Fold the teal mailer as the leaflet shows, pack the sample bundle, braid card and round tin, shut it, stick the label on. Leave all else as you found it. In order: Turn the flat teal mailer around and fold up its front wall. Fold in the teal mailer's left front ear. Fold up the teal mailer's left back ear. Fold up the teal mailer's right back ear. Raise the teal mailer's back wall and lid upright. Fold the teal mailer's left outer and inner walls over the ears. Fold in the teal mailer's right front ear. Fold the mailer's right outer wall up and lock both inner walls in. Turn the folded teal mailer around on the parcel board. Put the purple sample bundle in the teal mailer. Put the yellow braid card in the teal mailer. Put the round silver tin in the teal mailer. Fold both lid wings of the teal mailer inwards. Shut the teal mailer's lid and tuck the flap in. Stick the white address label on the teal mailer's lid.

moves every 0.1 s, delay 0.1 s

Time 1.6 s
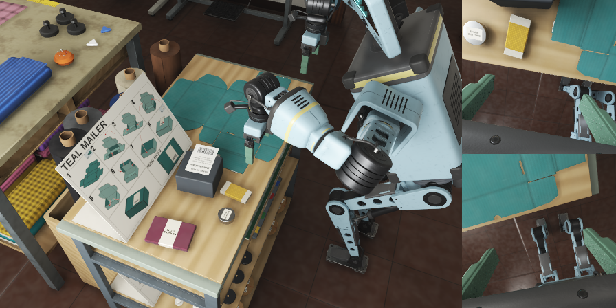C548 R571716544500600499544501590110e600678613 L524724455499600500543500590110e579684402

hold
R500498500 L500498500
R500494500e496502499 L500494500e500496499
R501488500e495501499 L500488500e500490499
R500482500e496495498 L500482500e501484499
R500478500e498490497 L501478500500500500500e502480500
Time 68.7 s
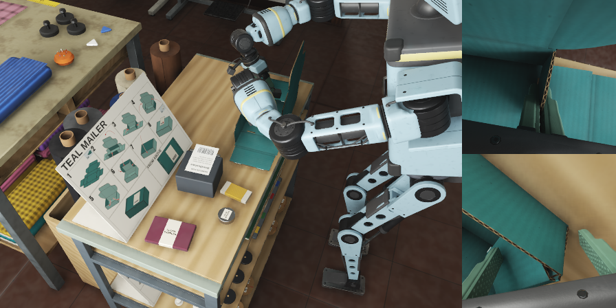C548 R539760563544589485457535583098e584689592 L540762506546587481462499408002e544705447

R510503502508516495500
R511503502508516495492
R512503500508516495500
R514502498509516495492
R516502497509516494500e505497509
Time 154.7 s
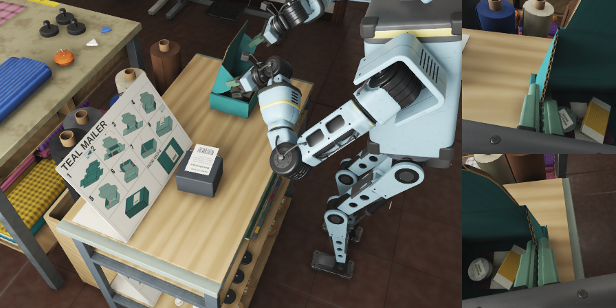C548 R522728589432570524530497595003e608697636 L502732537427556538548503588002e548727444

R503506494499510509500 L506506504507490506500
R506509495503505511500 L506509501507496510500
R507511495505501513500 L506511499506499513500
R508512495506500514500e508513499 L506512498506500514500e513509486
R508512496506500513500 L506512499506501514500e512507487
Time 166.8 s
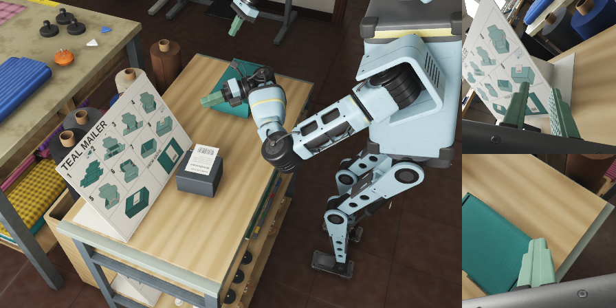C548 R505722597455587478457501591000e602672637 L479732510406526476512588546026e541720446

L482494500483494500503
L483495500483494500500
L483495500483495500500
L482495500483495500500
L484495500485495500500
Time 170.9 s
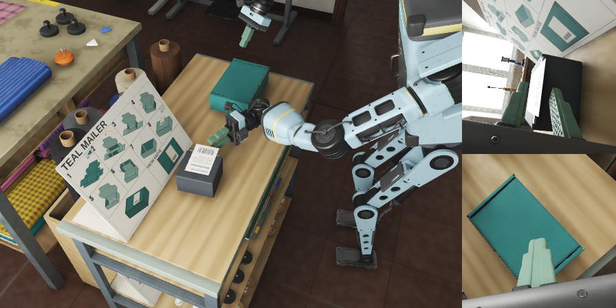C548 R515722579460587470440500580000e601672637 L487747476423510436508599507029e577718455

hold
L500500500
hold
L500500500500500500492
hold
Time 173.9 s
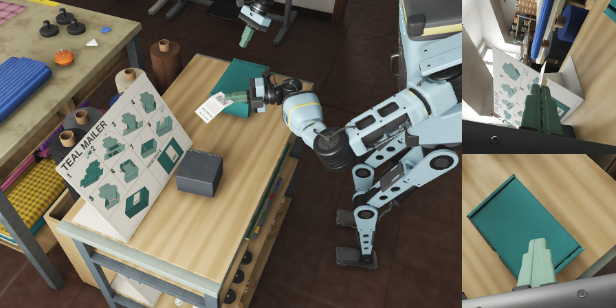C548 R515722579460587470440500580000e601672637 L499729516401511503511599500000e575712441

L516500532500518500500e499496495
L515498531500519500500
L515498531500519500500
L515497531500518500500
L515498532500518500500
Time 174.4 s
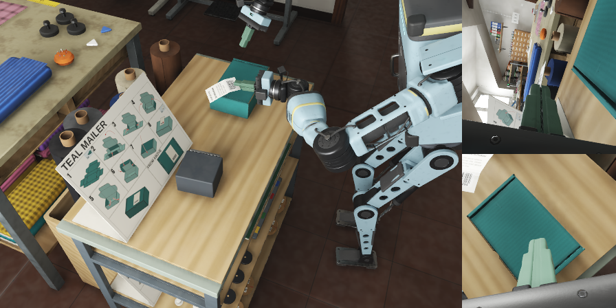C548 R515722579460587470440500580000e601672637 L508728533408511537510599496000e575710439

L515499532500519500500e495493501
L516501532500519500500e495493503
L516502532500519499500e496495505
L516503533500519499500e497498508
L517507533500519500500e498501510
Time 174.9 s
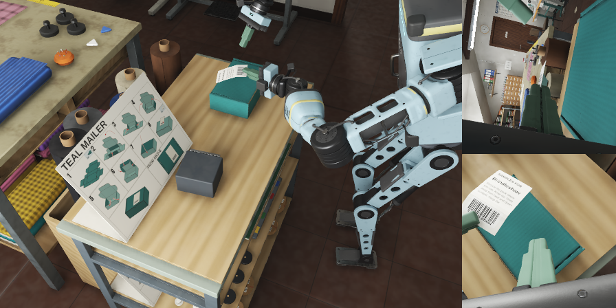C548 R515722579460587470440500580000e601672637 L516728551426511566508599493000e572707441

L517508533500519500500e499503513
L516508530500517500500e500505514
L510506518500510500500
hold
L500499500
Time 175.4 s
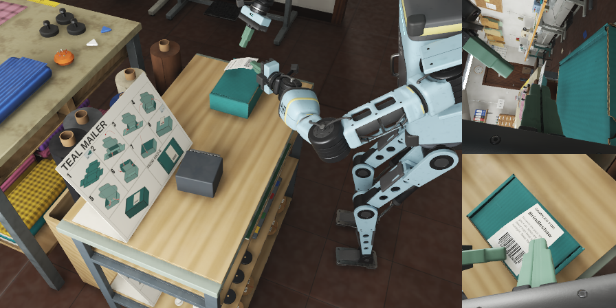C548 R515722579460587470440500580000e601672637 L523732566446511584506599491000e572709447

hold
hold
hold
R495510497 L499510497
R491519494 L498519494
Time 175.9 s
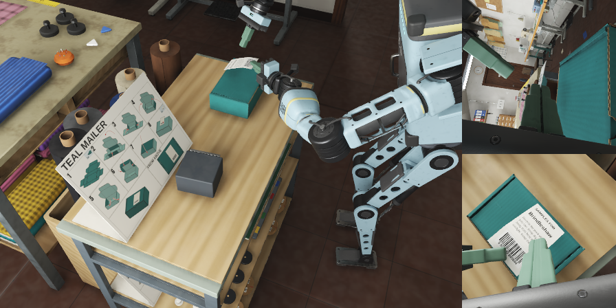C548 R514722579460587470440500580000e601672637 L523732566446511584505599491000e572709447

R489524492 L500521494
R488522493 L502514496
R489523493500499500500 L504513497
R490522494 L504512498
R489522493 L504512499
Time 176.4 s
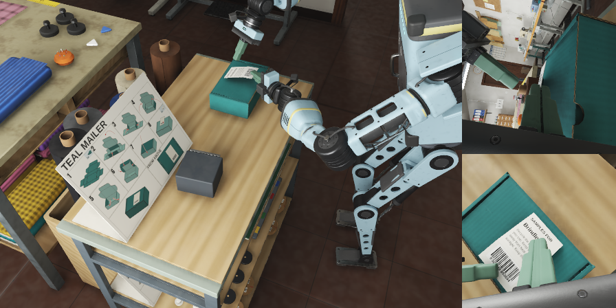C548 R508735575461587469439500579000e597679630 L524742563446511584506599491000e577717446

R490522493 L503511499
R494519496 L501507500
R498515499
R500514500e499503498
R500513501
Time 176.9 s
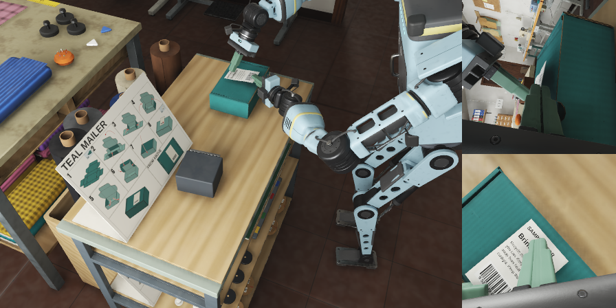C548 R505746573461587469439500579000e594685624 L525745563446511584506599491000e580721447

R500507500
R500505500
hold
hold
L500498499500500500508
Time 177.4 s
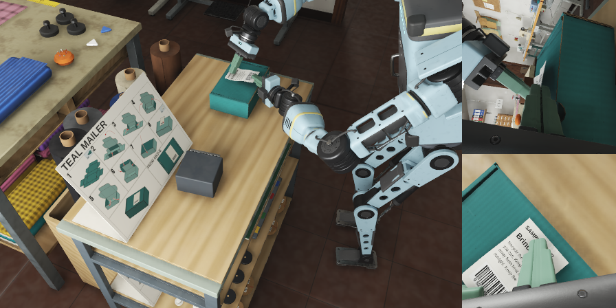C548 R505747573460586469439500579000e594685624 L525745563446511584506599491000e580721447

L500497500500500500513
L500497499
L500500499
L500500499
L500500499
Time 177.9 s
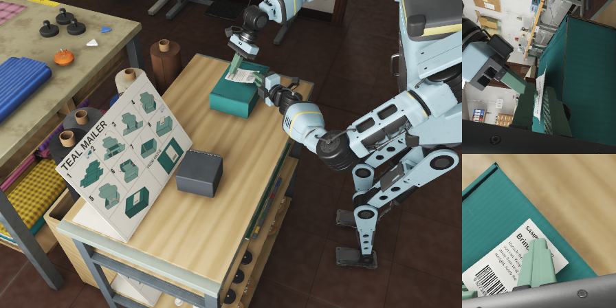C548 R505747573460586469439500579000e594685624 L525744563446511584506599491013e579720446

L503499494
L506498488
L508498486
L509498485
L512498480e505496478
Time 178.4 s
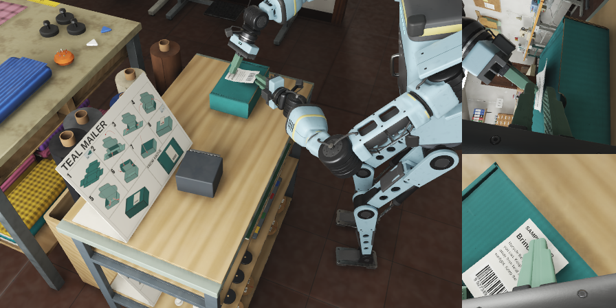C548 R505747573460586469439500579000e594685624 L528743558446511584506599491013e580719441

R500504500 L516495474501500500522e506493472
R500499500 L523485473e505487468
R502494499 L529475475500500500539
R511492495 L532469475
R520495492 L533469475500500500533
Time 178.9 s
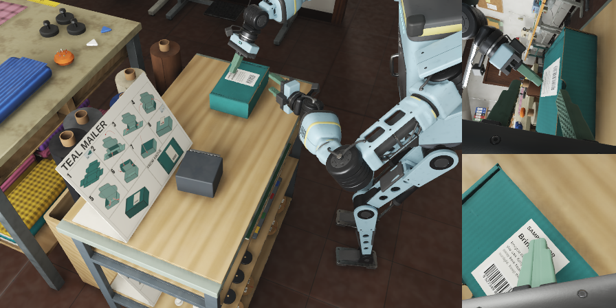C548 R506746572461587469439500579000e594685624 L541735544446511584506599491054e582713426

R516502494 L534470475
R506507498 L531471477
R501510499 L518483486
R499508500 L505494496
R499499501
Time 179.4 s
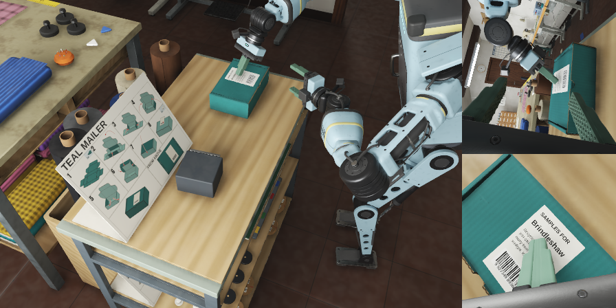C548 R511747570460587470439500579000e596685628 L555722533446511583506599491080e587704412

R502494500
R512492495
R521495491
R517502493
R506507498
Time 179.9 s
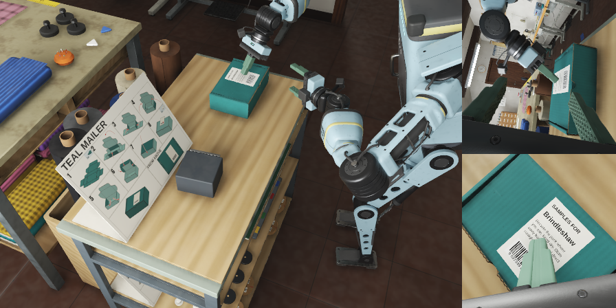C548 R517745568460587470439500579000e598684631 L555722533446511584506599491080e587704412

R500510500
R500508500
R500499500e499496500
R503494499
R513492494
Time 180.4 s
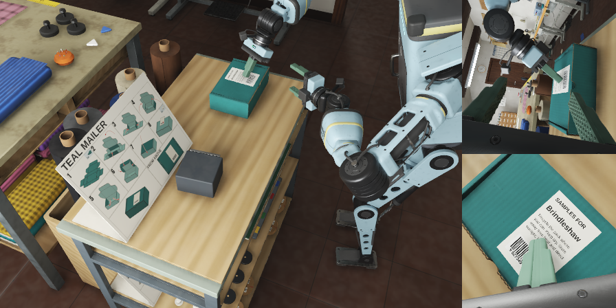C548 R518747568461587470439500579000e598684631 L555722533446511584506599491080e587704412

R522495491
R517501493
R505506498
R500510499
R500509500
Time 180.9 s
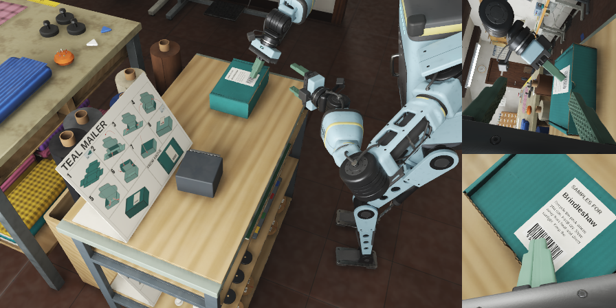C548 R524747565460587470439500579000e600683634 L555722533446511584506599491080e587704412

R500505500
hold
hold
hold
hold
R500492501
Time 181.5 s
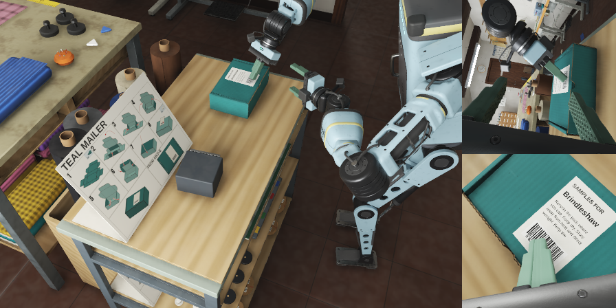C548 R524748565460586469439500579000e600684634 L555722533446511584506599491080e587704412

R501479501500500500527
R502466502e501480506
R505462503500500500540
R506461505500500499540
R506462505500500499540
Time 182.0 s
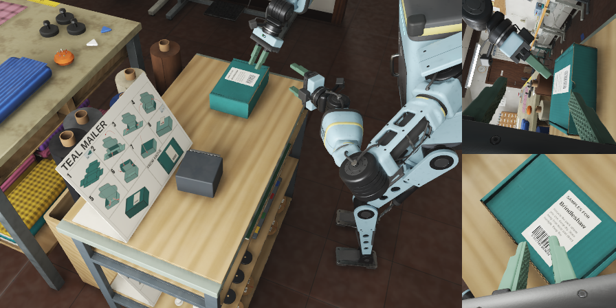C548 R526733566460586469439500579033e601677637 L555722533446511584506599491080e587704412

R505461505500500500540
R505464503
R503477502e502486503
hold
hold
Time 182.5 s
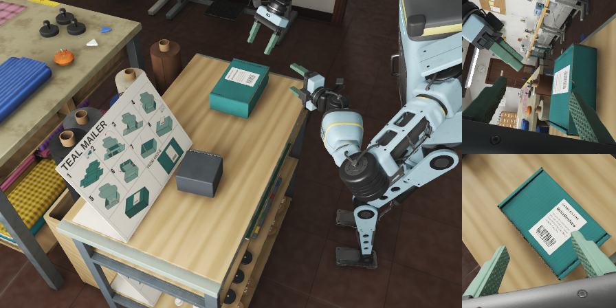C548 R528716568460587469439500579080e603668640 L555722533446511584506599491080e587704412

R500500500
hold
hold
hold
hold
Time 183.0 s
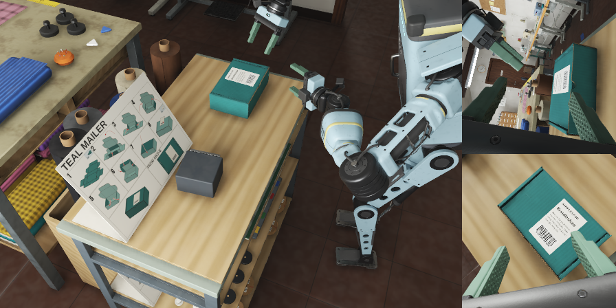C548 R528717568460587469439500579080e603668640 L555722533446511584506599491080e587704412

hold
hold
hold
hold
hold
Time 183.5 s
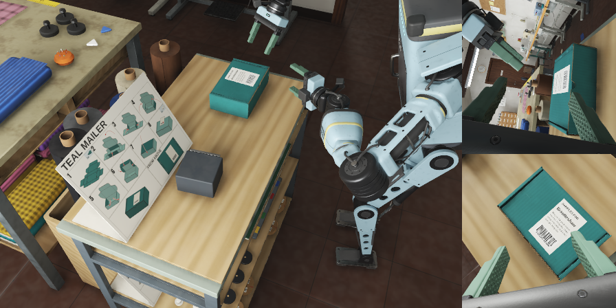C548 R528717568460587469439500579080e603668640 L555722533446511584506599491080e587704412

done
